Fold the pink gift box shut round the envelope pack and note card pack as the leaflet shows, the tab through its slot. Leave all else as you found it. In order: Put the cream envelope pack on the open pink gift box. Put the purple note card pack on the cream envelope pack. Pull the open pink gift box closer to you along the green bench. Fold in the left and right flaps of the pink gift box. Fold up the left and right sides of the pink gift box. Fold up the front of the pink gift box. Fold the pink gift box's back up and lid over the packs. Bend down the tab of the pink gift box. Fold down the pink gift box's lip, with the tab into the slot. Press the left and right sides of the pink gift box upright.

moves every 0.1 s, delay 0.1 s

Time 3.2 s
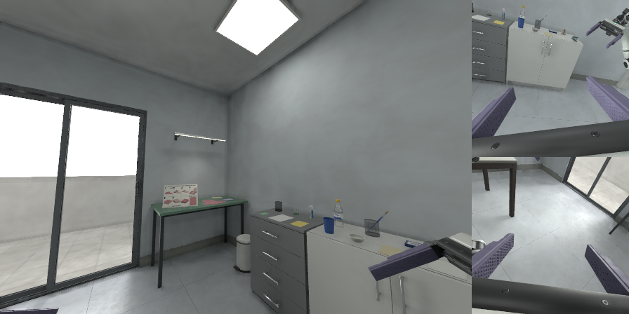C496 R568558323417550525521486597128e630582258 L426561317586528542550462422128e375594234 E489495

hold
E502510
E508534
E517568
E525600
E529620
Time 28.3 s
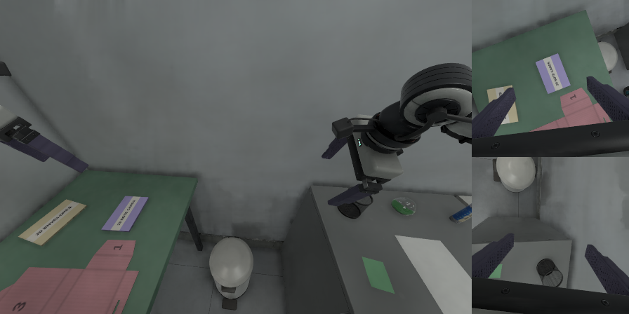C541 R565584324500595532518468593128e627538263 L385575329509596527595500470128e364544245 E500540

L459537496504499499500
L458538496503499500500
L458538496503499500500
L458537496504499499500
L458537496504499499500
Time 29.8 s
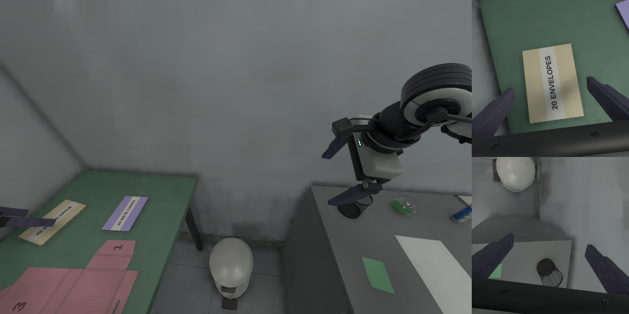C541 R565584324500595532518468593128e627538263 L325637326513590542596499472128e365556244 E500540

hold
hold
L502510504
L503520508
L504520509
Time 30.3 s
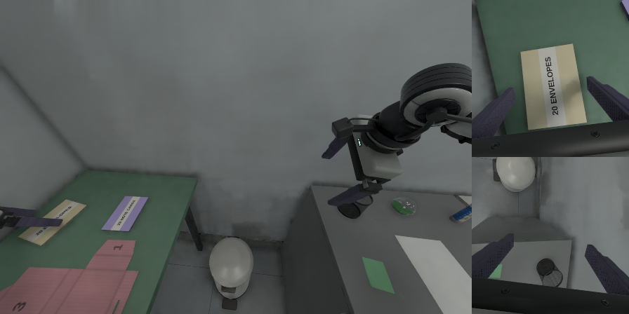C541 R565584324500595532518468593128e626538263 L325639327512590542596500473128e366558247 E500540

L502514507500499500479
L501507504
L500503502
hold
hold
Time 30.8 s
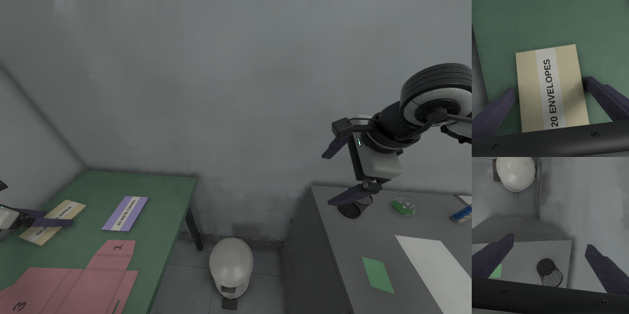C541 R565584324500595532518468593128e626538263 L326647331512590542596500473128e369563252 E500540

hold
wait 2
L500502500500501500493
L500502500500501500504
hold
hold
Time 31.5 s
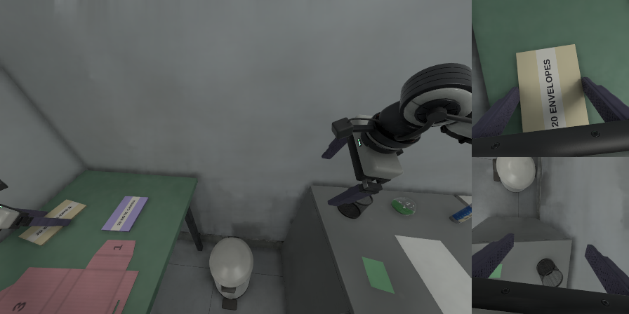C541 R565584324500595532518468593128e626538263 L326647331512590542596500473111e369563253 E500540

L501489499
L502475499
L507465495
L516461491
L522458487
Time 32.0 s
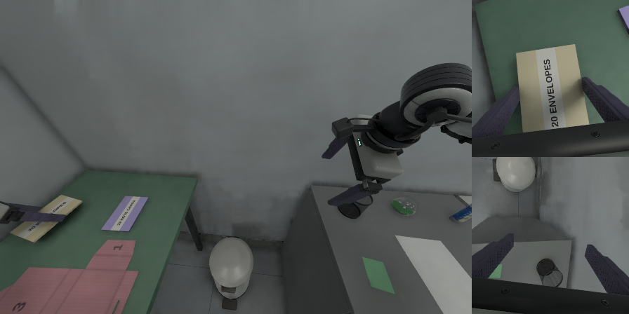C541 R565584324500595532518468593128e626538263 L329636329511590542596501473111e366556245 E500540

L527456484500499499500
L529455483
L529455483
L528455484
L528454485
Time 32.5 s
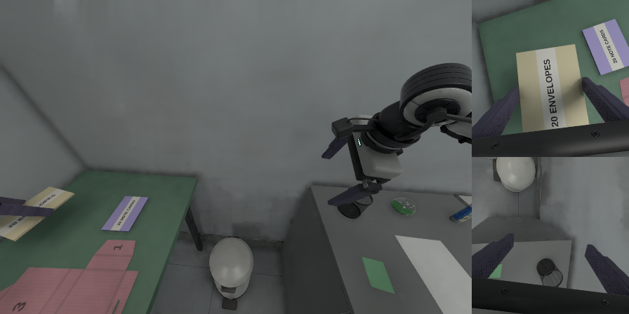C541 R565584324500595532518468593128e626538263 L343612321510590542597501474111e361537225 E500540

L528454485500500499500e505480474
L528454484e506482476
L528454484
L528454484500500499500
L528455484
